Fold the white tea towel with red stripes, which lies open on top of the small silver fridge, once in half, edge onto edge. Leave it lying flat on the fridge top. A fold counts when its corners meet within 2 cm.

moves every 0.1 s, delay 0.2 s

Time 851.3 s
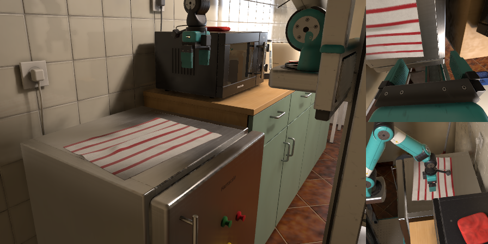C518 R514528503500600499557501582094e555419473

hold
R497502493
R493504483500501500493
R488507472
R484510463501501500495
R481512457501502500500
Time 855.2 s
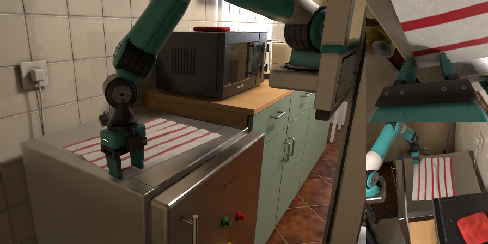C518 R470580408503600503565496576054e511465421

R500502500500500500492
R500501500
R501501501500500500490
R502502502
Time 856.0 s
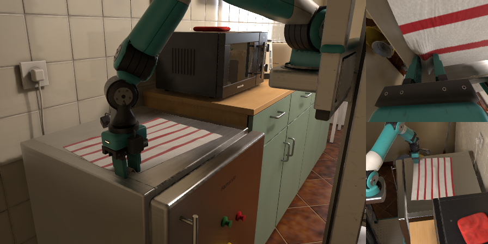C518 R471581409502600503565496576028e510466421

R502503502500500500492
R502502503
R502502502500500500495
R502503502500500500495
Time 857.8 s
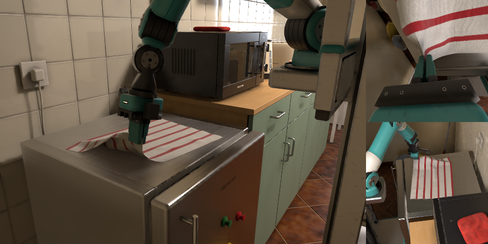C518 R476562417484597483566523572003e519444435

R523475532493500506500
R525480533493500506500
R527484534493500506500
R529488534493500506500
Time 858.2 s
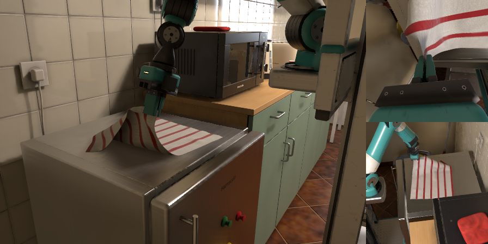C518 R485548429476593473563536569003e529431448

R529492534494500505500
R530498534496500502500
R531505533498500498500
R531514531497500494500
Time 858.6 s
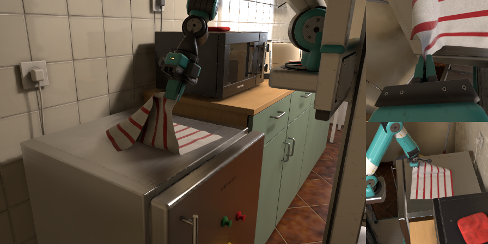C518 R497543444467587464559548564003e538426463

R529521527495500492500
R528527524496500492500
R527533521498500493500
R523537516501499495500
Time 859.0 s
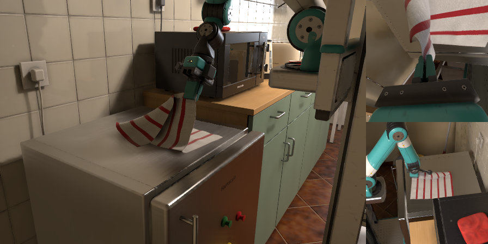C518 R510547457472587460562548562003e540429478

R518538512504499497500
R513532507506499498500
R508524504505500499500
R504513501503500500500
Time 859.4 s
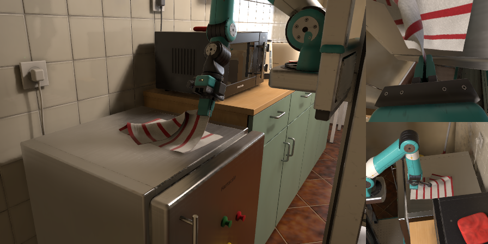C518 R520563464479589460565543562003e534442492

hold
R500500500
hold
hold
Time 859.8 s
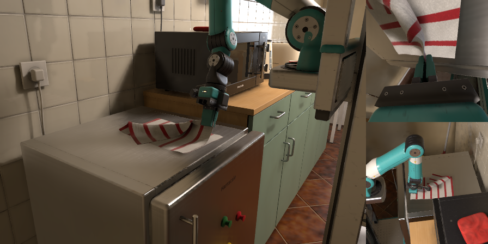C518 R523570465480591464565540565003e530448495

R503504502501499499500
R506510503502498499500
R507514504504499499500
R508515505506499498500
R506513504506499498500
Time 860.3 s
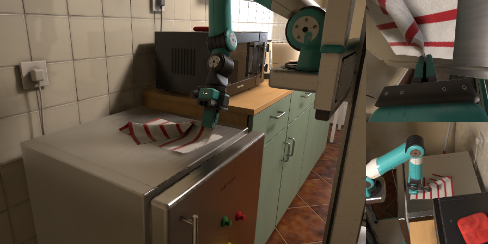C518 R524572466481592465565538566003e529450496

R504510503505499498519
R502505502507500496500
R502501501509500494527
R502499501510499493500
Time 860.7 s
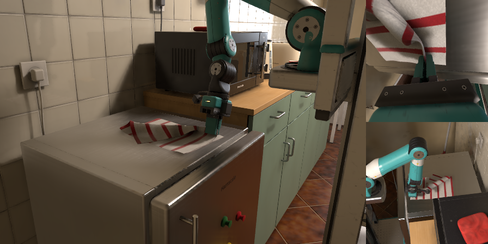C518 R526577467484595472565531570013e526454495

R502496502510499492506
R501490502511499491500
R499482501511498491500
R492478499510493495500
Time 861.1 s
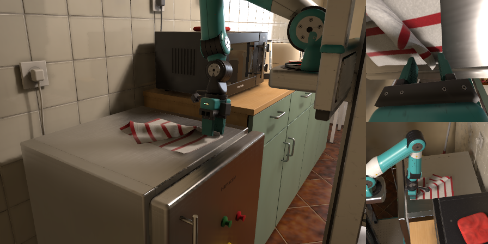C518 R527577468493598484566517573046e521451483

R484477498509488500500
R477481497506484501500
R473485496503482500500
R470490495501482499500
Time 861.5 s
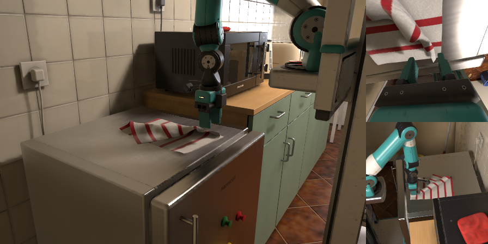C518 R524569468502600501559498580046e523440468

R468492495500482500503
R467495494500482500500
R465496494500482500500
R465498494500482500500
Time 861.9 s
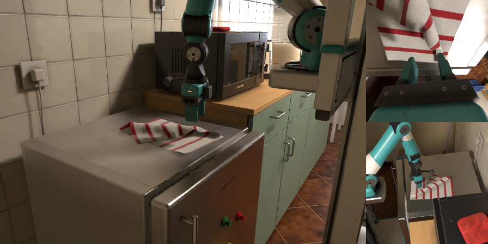C518 R511563466502600504536496593046e525437461

R465500495500482500500
R464502494500482500500
R463504494500482500500
R462507494500482500500
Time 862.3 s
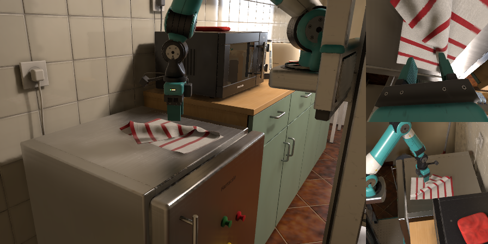C518 R496562464501600504508496600049e522439458

R463510495500482500500
R464513495500482500500
R466515494500482501503
R474516496500486501500
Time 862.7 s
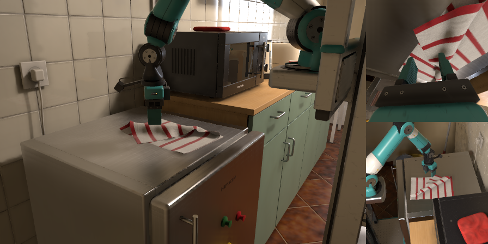C518 R480565462500600504481496598049e516446456

R482514497500491500500
R491508499500496500500
hold
R500500500
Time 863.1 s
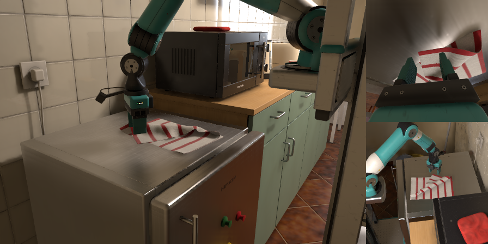C518 R468572460499600504461496592052e510456454

hold
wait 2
R500504500499499500500
R498512500
R497518501
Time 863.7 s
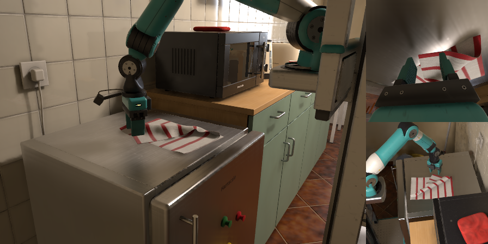C518 R467572460499600504460496592052e510457454

R498517501500499501500
R499512501
R500507500
R500504500
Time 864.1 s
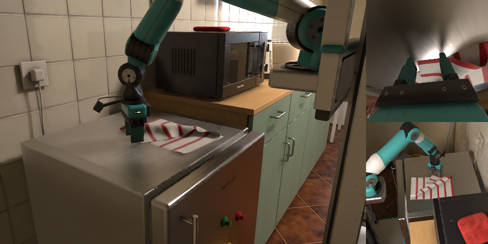C518 R466579460498600503459497591052e507462455

R500503500
hold
hold
R500502500500500500490
R499502501
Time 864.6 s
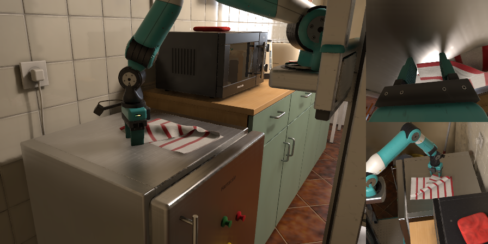C518 R466580460498600503458497591052e507463455

R499502502501500500490
R499502503501500501490
R499502503500500501490
R499502503500501500492
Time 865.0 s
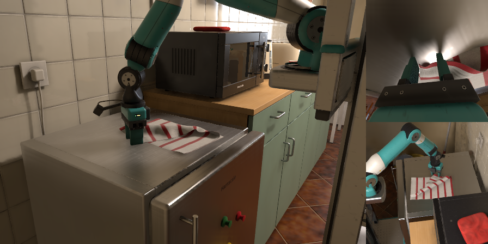C518 R466580460499600503458497591041e507463455

R499502503500501500490
R499502502500500500490
R499502502500500500490
R500502502500500500494
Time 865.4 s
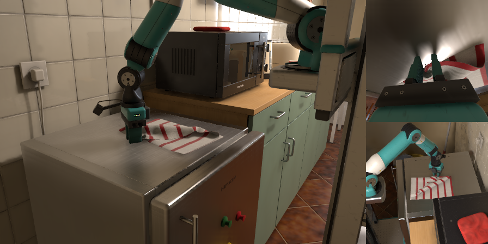C518 R466581461499600503459497591021e506464456

R500502502500500501494
R500502502
R500502502500500500500
hold
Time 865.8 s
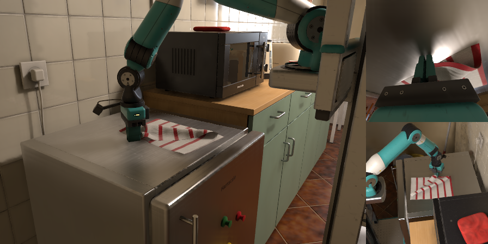C518 R465581462499600503459497591003e506464456

hold
hold
R501493505499504499500
R502484510497508499500
R502480514496513499500
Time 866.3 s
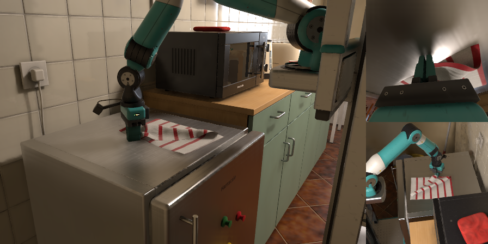C518 R465581463498600503459496591003e506464457

R503480517496516498500
R503483519497517499500
R503485519497517500500
R503489518496517500500
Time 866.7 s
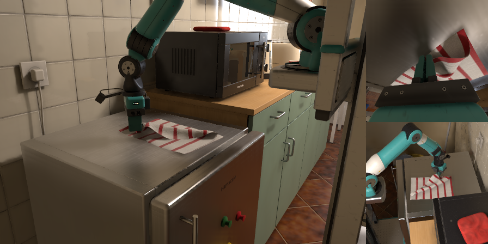C518 R466574467500600499472501596003e509459462

R503491520496517500500
R503494521496517500500
R504497521496517500500
R504500520496517500500
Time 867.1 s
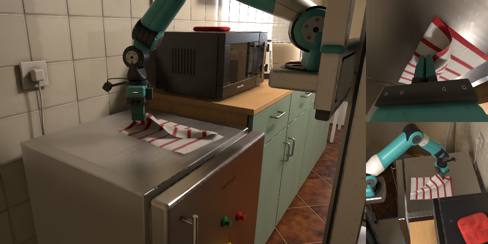C518 R468568477500600493501507600003e513455469

R504501521496517501500
R503501522496516501500
R504501522495516502500
R504502524494516502500
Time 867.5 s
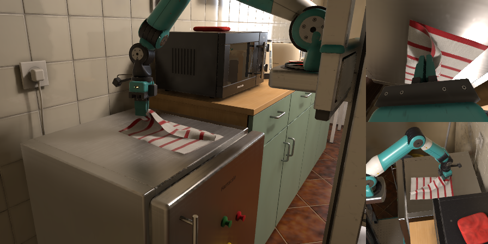C518 R469567486497599488527513596003e515455478

R505503527494516503500
R504507530494516504500
R505511532494515504500
R504513530495512504500
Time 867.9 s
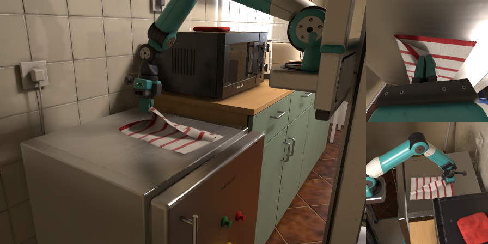C518 R471568495491598482546520587003e519457487

R503510521497508503500
R501506512498505502500
hold
R500500500500500500500
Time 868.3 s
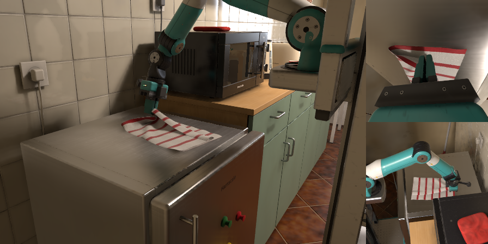C518 R473572508481596477560530574003e523463498

hold
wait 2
R502503507500503500500
R504505514500506500500
R506508519500506500500
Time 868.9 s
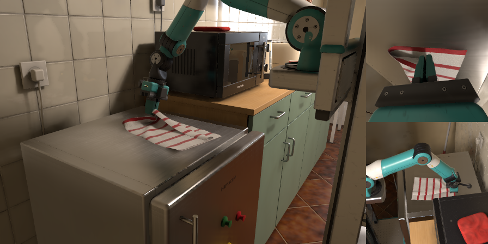C518 R473573509480595476562531572003e523463499

R506509520501504500500
R505509517
R503506512500501500500
R502504506
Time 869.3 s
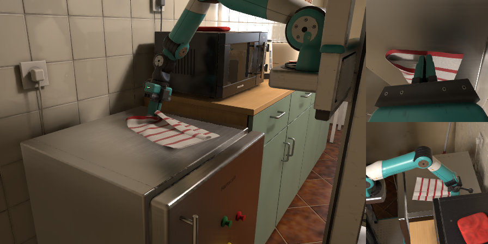C518 R475576517478595478567531567003e525466503

hold
hold
hold
hold
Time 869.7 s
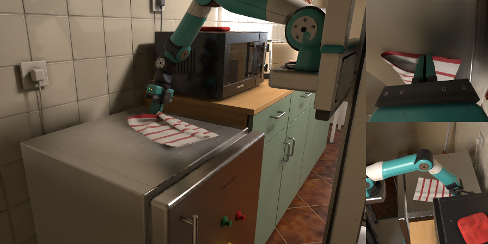C518 R476578520478595478568531567003e525469505

R500499500504501496519
R501499501507501493537
R501497501509502491500
R503496502509502490540
R502489501510503489540
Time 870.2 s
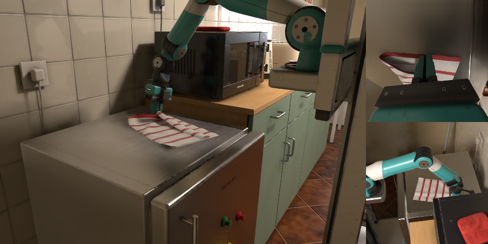C518 R476578520483597483570524568003e524467502

R503483499509503490535
R508481484506503494500
R514486469503502497491
R518490459502502499500
